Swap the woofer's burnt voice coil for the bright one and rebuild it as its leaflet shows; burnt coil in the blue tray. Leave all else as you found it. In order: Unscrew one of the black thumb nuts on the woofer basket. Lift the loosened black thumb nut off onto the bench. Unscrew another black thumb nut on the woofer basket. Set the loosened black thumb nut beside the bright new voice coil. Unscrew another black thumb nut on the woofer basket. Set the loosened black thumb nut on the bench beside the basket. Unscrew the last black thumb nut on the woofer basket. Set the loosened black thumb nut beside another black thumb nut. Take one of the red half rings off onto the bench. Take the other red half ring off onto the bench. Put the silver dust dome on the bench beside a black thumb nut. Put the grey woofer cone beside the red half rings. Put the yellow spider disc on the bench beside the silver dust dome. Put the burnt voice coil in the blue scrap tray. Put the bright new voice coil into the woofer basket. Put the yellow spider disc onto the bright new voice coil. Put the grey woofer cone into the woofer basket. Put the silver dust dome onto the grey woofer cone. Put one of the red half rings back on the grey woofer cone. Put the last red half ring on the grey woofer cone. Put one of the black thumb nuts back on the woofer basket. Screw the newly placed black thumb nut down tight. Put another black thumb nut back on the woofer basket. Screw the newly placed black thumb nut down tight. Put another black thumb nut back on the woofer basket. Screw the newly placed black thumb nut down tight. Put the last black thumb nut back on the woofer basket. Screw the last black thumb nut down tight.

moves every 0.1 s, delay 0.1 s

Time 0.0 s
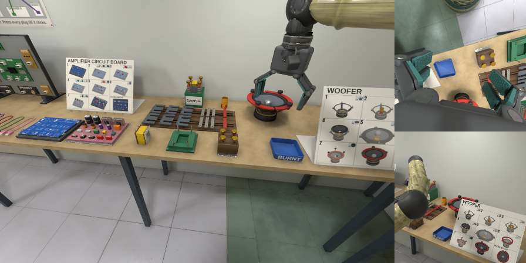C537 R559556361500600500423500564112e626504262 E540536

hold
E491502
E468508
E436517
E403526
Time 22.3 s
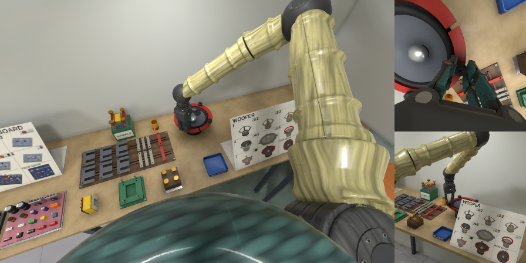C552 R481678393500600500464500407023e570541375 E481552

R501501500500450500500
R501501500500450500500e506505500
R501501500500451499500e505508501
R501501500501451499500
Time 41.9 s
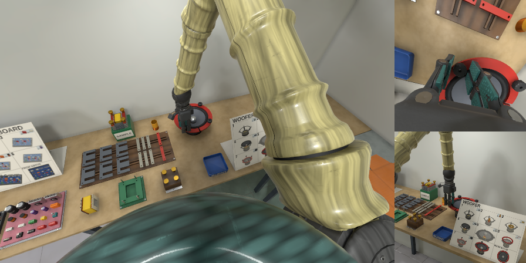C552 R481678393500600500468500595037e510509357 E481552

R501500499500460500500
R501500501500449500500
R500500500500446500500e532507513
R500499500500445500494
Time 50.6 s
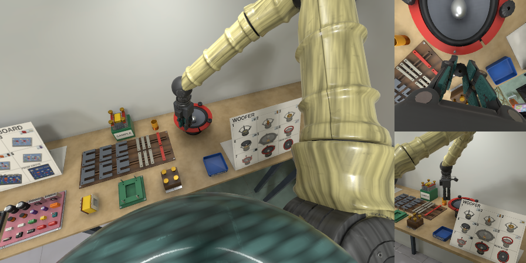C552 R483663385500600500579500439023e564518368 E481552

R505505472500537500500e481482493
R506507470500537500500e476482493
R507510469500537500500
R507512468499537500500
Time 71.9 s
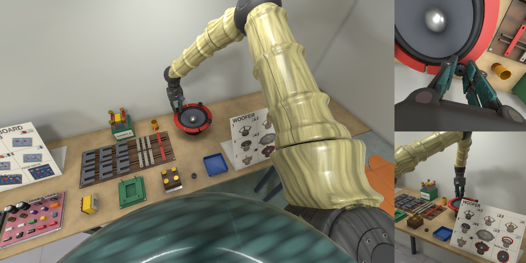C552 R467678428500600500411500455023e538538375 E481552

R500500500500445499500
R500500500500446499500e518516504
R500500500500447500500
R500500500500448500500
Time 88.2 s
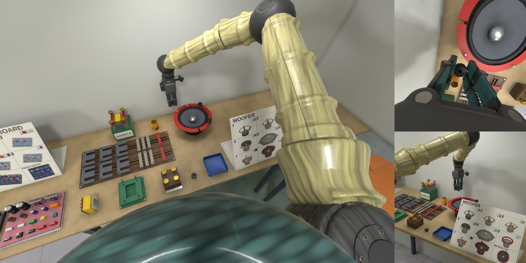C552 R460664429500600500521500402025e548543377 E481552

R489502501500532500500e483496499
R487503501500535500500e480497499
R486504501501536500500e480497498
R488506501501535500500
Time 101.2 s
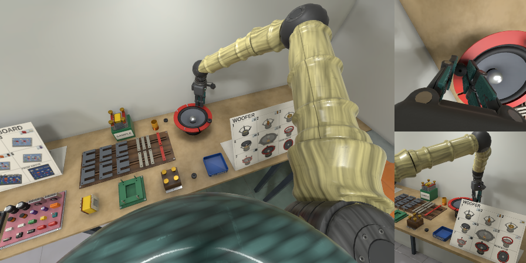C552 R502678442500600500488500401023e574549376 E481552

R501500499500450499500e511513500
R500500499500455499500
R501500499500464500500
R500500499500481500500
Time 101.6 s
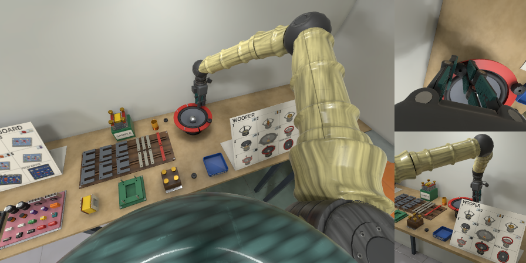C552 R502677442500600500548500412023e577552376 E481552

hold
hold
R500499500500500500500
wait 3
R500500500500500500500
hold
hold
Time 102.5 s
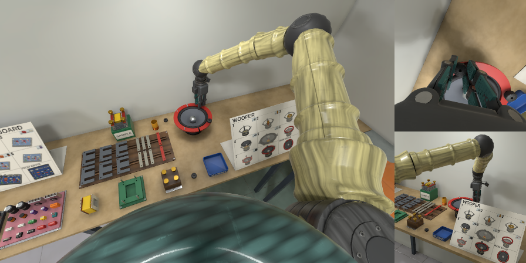C552 R502677442500600500557500418023e578553376 E481552

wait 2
R500500499500520500514
R500500499500539500500e493491500
R500500499500548500500
R499500500500551500500e489489500
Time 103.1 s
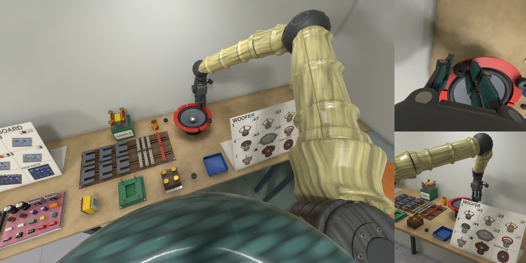C552 R502678442500600500522500403038e576551376 E481552

R499499500500551500500
R499499499500552500500e488489500
R499499499500553500500
R500500500500553500500e486489500
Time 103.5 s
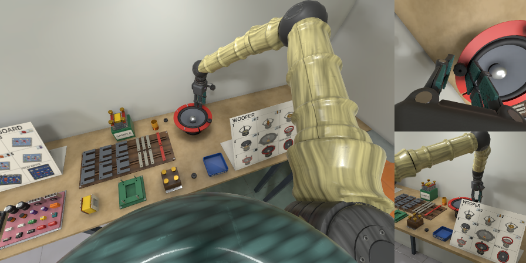C552 R502678442500600500446500416037e571546376 E481552

R499498501500554500500
R500500499500555500500
R499499499500555500500e481487499
R499499499500555500500
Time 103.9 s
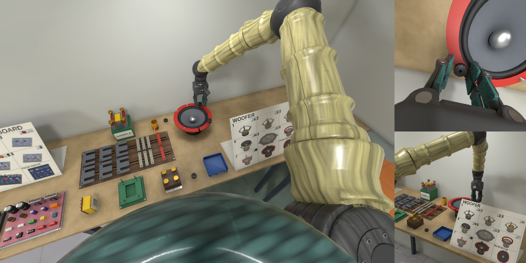C552 R502678442500600500400500494038e562539376 E481552

R500499500500554500500
R499499500500554500500e477486497
R499499499500554500500
R500500499500554500500
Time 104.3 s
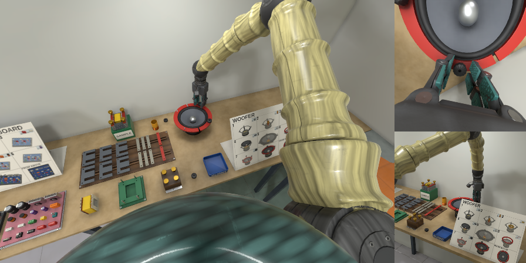C552 R502678442500600500422500562038e554534375 E481552

R499499500500554500500e473489496
R499499500500554500500
R500500500500550500500
R500500500500543500482e477494496
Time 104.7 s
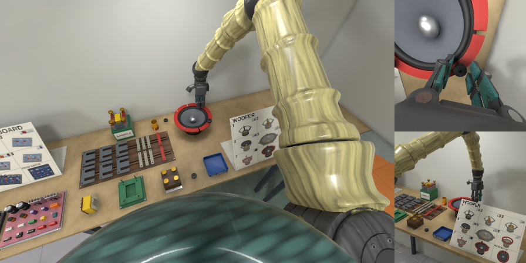C552 R502678442500600500492500600037e542530373 E481552

R499499499500515500500
R500499499501478500500e513502502
R500500499500455500500
R500499499500447500500e529510505
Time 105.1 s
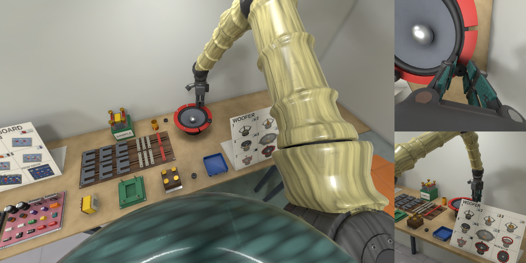C552 R502678442500600500494500600024e539528372 E481552

R499499499500445500493
R499500499500445500504e530512504
R499500499500445500500
R500500499500445500500e529516504
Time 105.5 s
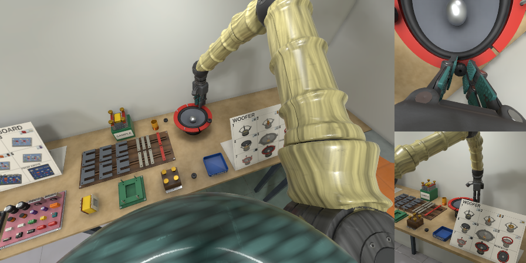C552 R502678442500600500422500563024e551533374 E481552

R499500500500445500500
R500500500499446500500e524516502
R500500500499446500500e523517502
R500500500500446500500
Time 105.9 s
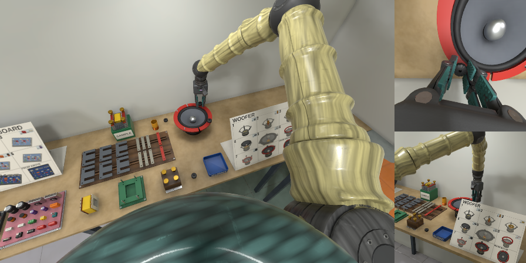C552 R502677442500600500403500474024e564540376 E481552

R500500499500445500500e519515501
R500500499500445500500
R500500499500446500500e516513500
R500500499500448500500
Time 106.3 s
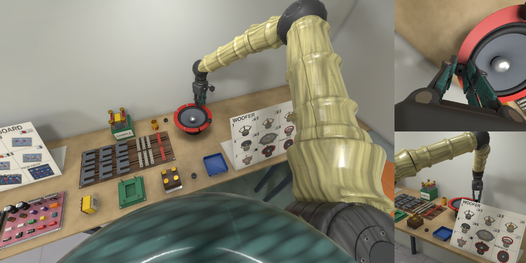C552 R502677442500600500446500416024e570545376 E481552

R500500499500448500500e513513500
R500500499500448500500
R500500499500451500500e510511500
R500500499500456500500
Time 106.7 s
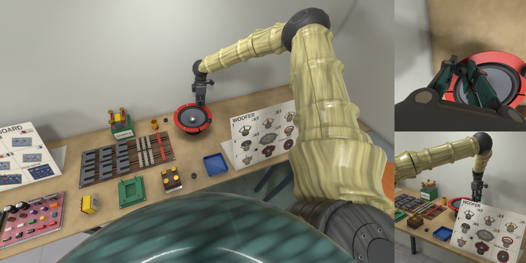C552 R502677442500600500521500402024e575550376 E481552

R500500499500478500513
R500500499500515500500e499499500
R500500499500540500500
R499499500500549500500e491490500
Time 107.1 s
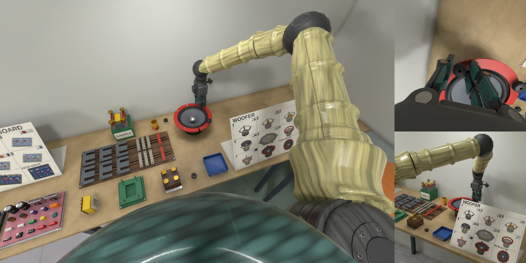C552 R502678442500600500530500405037e577552376 E481552

R499499500500552500500
R499499500500553500500e488488500
R499499499500552500500
R500500499500553500500e486488500
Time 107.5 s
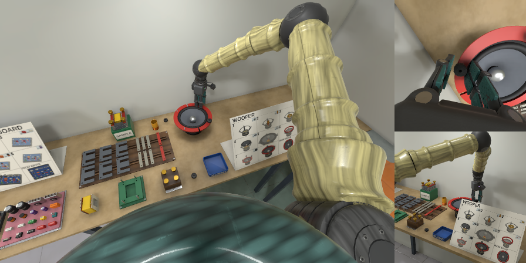C552 R502677442500600500453499412037e572547376 E481552

R499499500500554500500
R499499500500555500500e484487499
R499499499500555500500
R500499499500554500500e480486499
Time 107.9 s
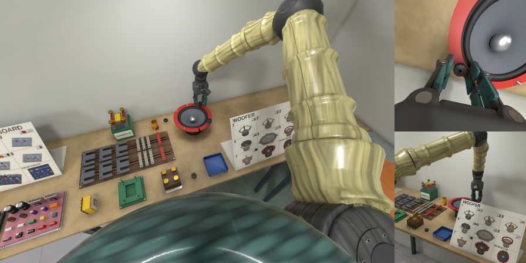C552 R502678442500600500403500475037e566541376 E481552

R500499500500554500500
R500500500500555500500e478487498
R499499500500555500500
R499499499500554500500
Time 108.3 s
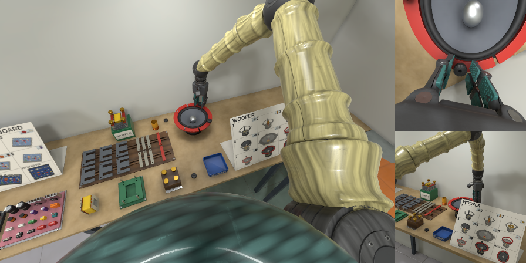C552 R502678442500600500417500555037e556535375 E481552

R499499499500554500500e474488496
R499499500500554500500
R500500500500552500500
R499499500500547500500e476493496
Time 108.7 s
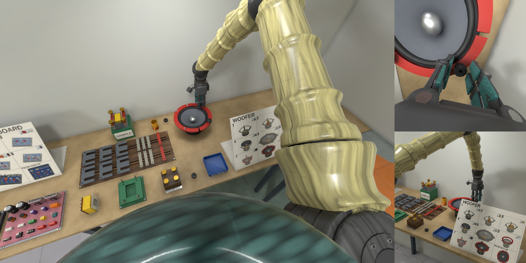C552 R502677442500600500485500599037e544530373 E481552

R499499499500528500482
R500499499500492500500
R501500500500463500500
R500500499500449500500e528509505
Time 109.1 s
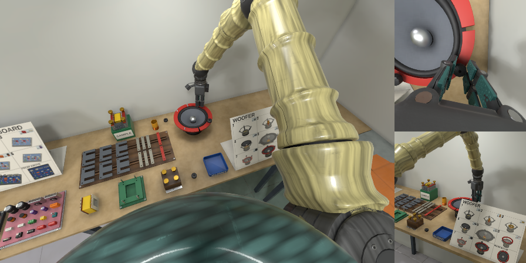C552 R502677442500600500492500600025e541529373 E481552

R500500499500445500500
R500500500500445500492e530512504
R500500500500446500500
R500500500500446500500e528514503
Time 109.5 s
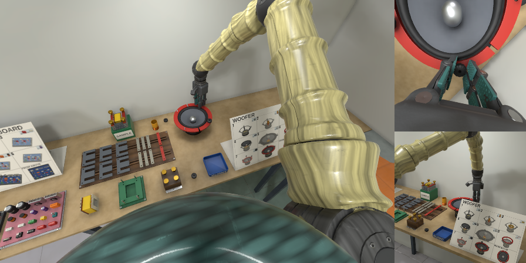C552 R502677442500600500428500569025e551532374 E481552

R500500501500445500500
R500500501500445500500e525517503
R500500501500446500500
R500500501500446500500e520516502
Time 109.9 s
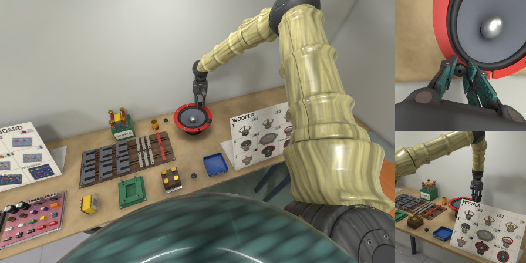C552 R502677442500600500400500492025e562539376 E481552

R499500501500446500500
R499500501500447500500e516515501
R499500501500448500500
R499500501500448500500e515514500
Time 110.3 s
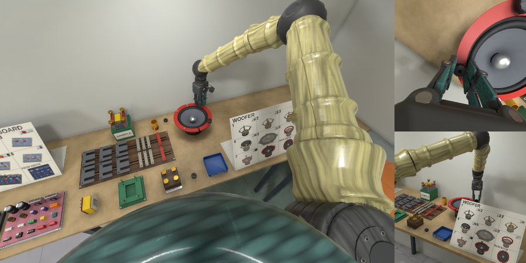C552 R502677442500600500437500422025e570545376 E481552

R499500501500448500500
R499500500500448500500e512513500
R498501500500448500500
R498501500500452501500
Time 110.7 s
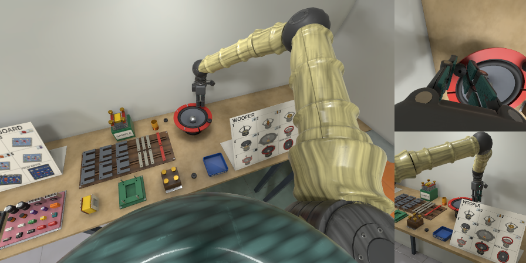C552 R502677442501600500512500401025e575550376 E481552

R498501499500460501500e508510500
R498501499500477500500
R498501499500492500500
hold
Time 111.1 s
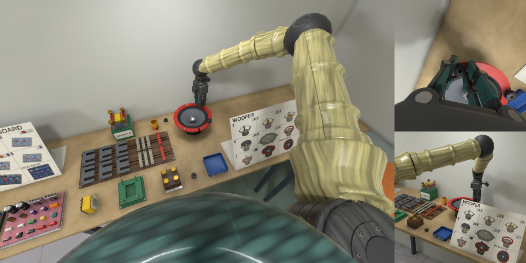C552 R502677442500600500557500418025e578553376 E481552

hold
R499500500500500500500
hold
hold
hold
R500500500500500500500
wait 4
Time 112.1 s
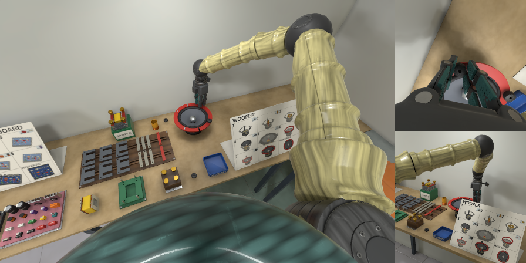C552 R502677442500600500558500418025e578553376 E481552

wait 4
R499500499500521500512e486486501
R499500499500542500500
R498500500500550500500
R499500500500551500500
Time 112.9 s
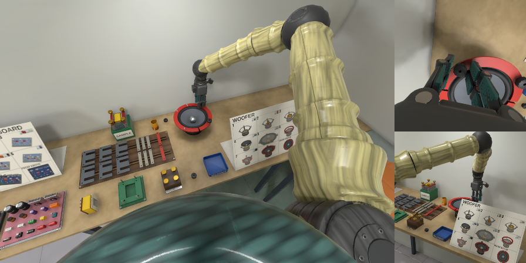C552 R502677442500600500520500402037e574548376 E481552

R500499499500552500500
R500499499500554500500e486487499
R499499500500555500500
R500500499500555500500
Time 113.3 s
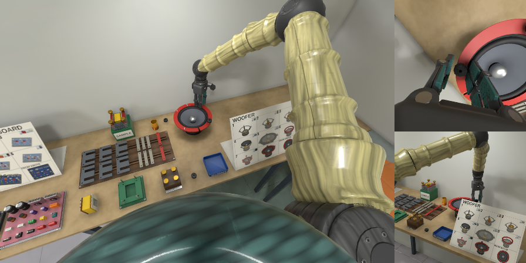C552 R502677442500600500443500418037e567542376 E481552

R499499500500554500500e482486498
R499499499500554500500
R500499500500554500500
R499499500500554500500
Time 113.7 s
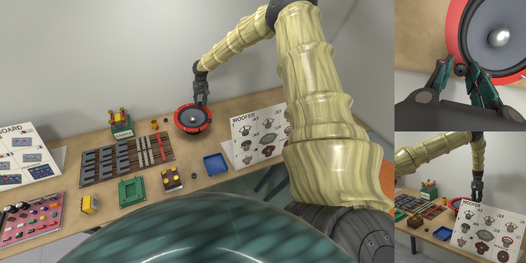C552 R502677442500600500400500498037e556535375 E481552

R499500499500554500500e476488497
R499499500500554500500
R500499500500555500500
R500500499500555500500e472490495
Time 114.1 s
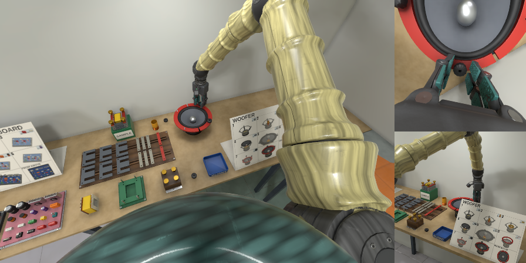C552 R502677442500600500424500565037e547531374 E481552

R499500499500554500500
R499499500500553500500
R499499500500549500500e473494494
R500499499500539500482
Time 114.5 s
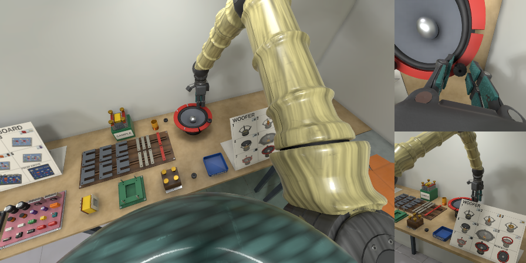C552 R502677442500600500496500600037e534527372 E481552

R500500499500507500500
R500500500500472499500e516502503
R500500499500453499500
R501500499500447500500
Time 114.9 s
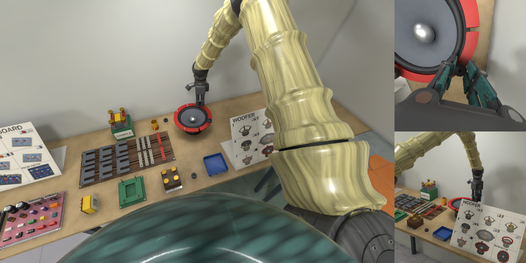C552 R502677442501600500480500598025e535527372 E481552

R501500500500445500492
R500500500500445500500e533510505
R500500500500445500500
R500500500499445500500
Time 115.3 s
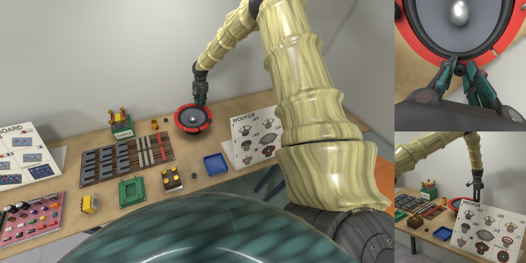C552 R502677442500600500419500559025e545530373 E481552

R500500500499446500500e530515504
R500500501500446500500
R500500501500446500500
R500500501500446500500e524515502
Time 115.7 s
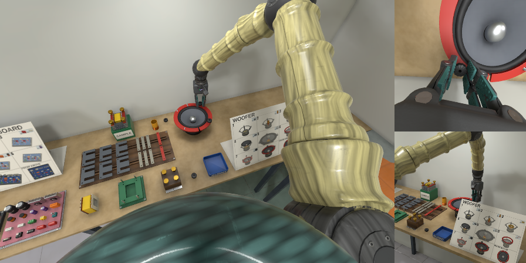C552 R502677442500600500402500480025e557535375 E481552

R500500501500446500500
R500500501500445500500e521515501
R500501500500445500500
R500501500500446500500e516515501
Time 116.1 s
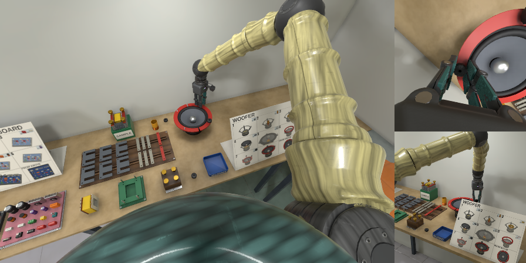C552 R502677442500600500449500414025e567542376 E481552

R500501500500447500500
R500501500500448500500e514513500
R500501500500451500500
R500501500500459500512e510511500
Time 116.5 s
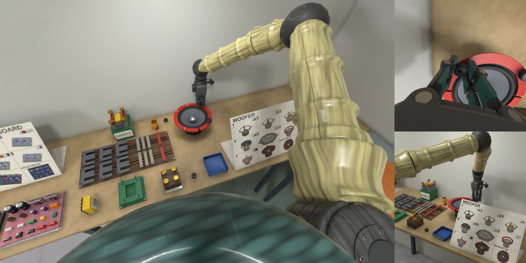C552 R502677442500600500527500404025e573547376 E481552

R500501500500489500500
R500501499500525500500
R498499499500545500500e490490500
R498498499500551500500
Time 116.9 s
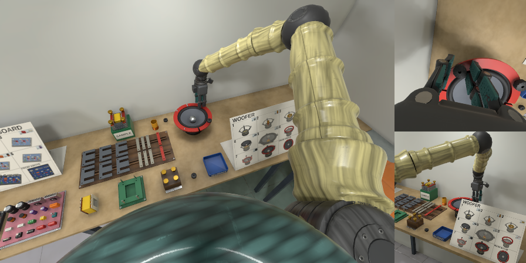C552 R502677442500600500515500401037e573547376 E481552

R500499499500553500500e487488500
R500500500500554500500
R499500500500554500500e482487500
R499499500500555500500
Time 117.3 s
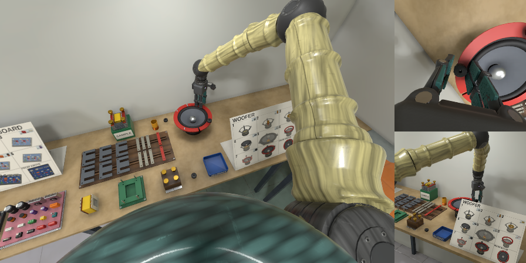C552 R502677442500600500447500415037e568543376 E481552

R499499499500555500500e480486499
R499499499500554500500
R499499499500554500500e479487498
R499499500500554500500
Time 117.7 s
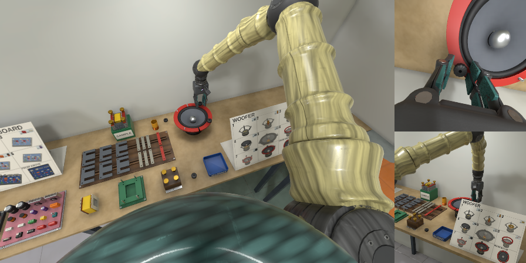C552 R502677442500600500401500483037e560537375 E481552

R500500500500554500500
R500499500500555500500e474488497
R499499499500555500500
R499500499500554500500
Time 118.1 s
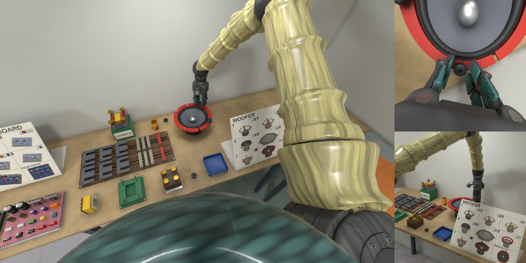C552 R502677442500600500422500562037e549531374 E481552

R500500500500554500500e472491495
R500499500500554500500
R500499500500550500500
R499499500500543500482e477496495
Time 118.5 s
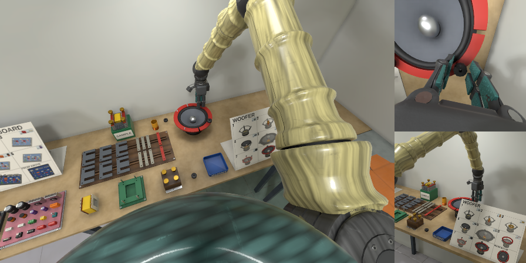C552 R502677442500600500492500600037e536527372 E481552

R499499499500514500500
R500500499500478499500
R501500500500456499500e525505505
R501500500500448500500
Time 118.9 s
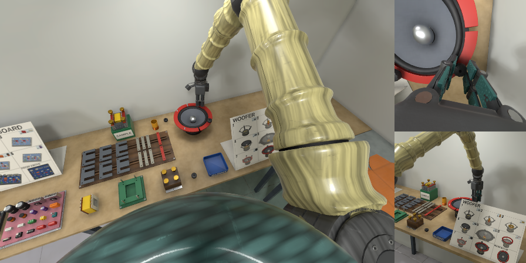C552 R502677442500600500494500600025e533526371 E481552

R501500500500445500492
R500500500500444500500
R500500500500445500500e532512505
R500500500500446500500
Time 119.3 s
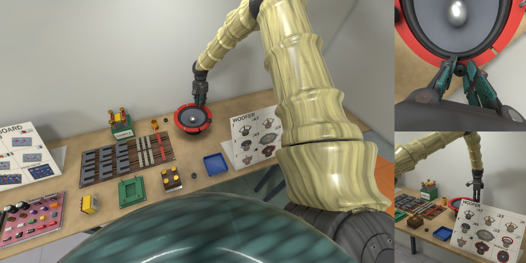C552 R502677442500600500422500563025e545530373 E481552

R500500500499446500500
R500500501500445500500e527514503
R500500501500445500500
R500500500500445500500e524515502
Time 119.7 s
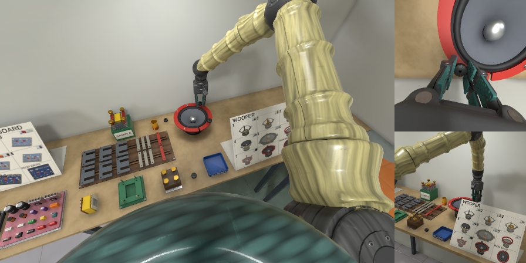C552 R502677442500600500401500484025e558535375 E481552

R500500500500445500500
R500500500500446500500e521515501
R500500500500446500500
R500500500500446500500e516515501
